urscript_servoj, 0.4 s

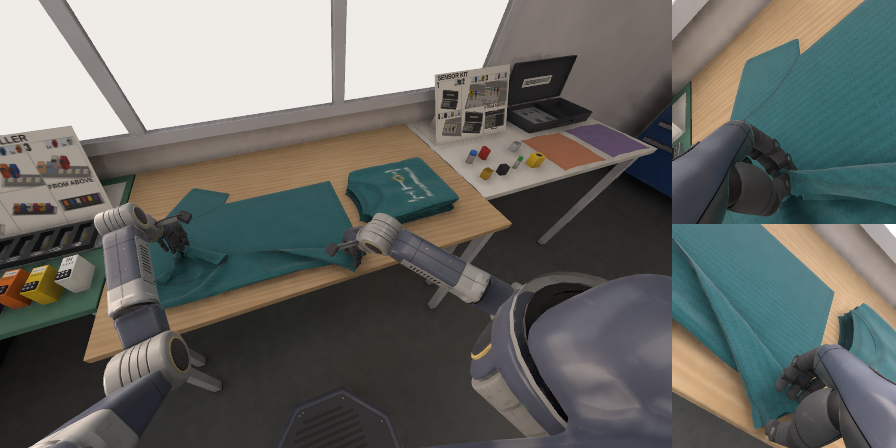R joints 65 45 -95 106 25 -74 41, 467 -199 844, -9 0 -100, 100 0 -9, 31, tips 14 24 125, 22 69 124, 3 70 125, -12 70 121, -28 72 109. L joints 7 46 4 55 3 -72 -11, 654 273 847, -14 0 -99, -99 0 14, 0, tips 15 -49 120, 23 -57 126, 5 -56 125, -12 -50 122, -27 -52 109. Torso joints 596. Base. Camera 108 -25 1454, 62 -21 -76, -32 -95 0
servoj([1.1379, 0.7838, -1.6504, 1.8508, 0.4310, -1.2837, 0.7122]) # right
rq_move(174) # right
set_thumb([0.014, 0.024, 0.125]) # right
set_index([0.022, 0.069, 0.124]) # right
set_middle([0.003, 0.070, 0.125]) # right
set_ring([-0.012, 0.070, 0.121]) # right
set_little([-0.028, 0.072, 0.109]) # right
servoj([0.1299, 0.8049, 0.0624, 0.9515, 0.0460, -1.2533, -0.1865]) # left
rq_move(255) # left
set_thumb([0.015, -0.049, 0.120]) # left
set_index([0.023, -0.057, 0.126]) # left
set_middle([0.005, -0.056, 0.125]) # left
set_ring([-0.012, -0.050, 0.122]) # left
set_little([-0.027, -0.052, 0.109]) # left
set_torso([0.596])
set_base([0.000, 0.000, 0.0000])

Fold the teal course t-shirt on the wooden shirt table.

servoj([1.2607, 0.7145, -1.7855, 1.8920, 0.2738, -1.1787, 0.7434]) # right
rq_move(172) # right
set_thumb([0.015, 0.024, 0.124]) # right
set_index([0.021, 0.069, 0.125]) # right
set_middle([0.004, 0.070, 0.125]) # right
servoj([0.1297, 0.8060, 0.0621, 0.9489, 0.0452, -1.2521, -0.1862]) # left
set_thumb([0.020, -0.074, 0.105]) # left
set_index([0.019, -0.035, 0.116]) # left
set_middle([0.005, -0.045, 0.120]) # left
set_little([-0.027, -0.053, 0.109]) # left
set_base([0.000, 0.000, 0.0002])
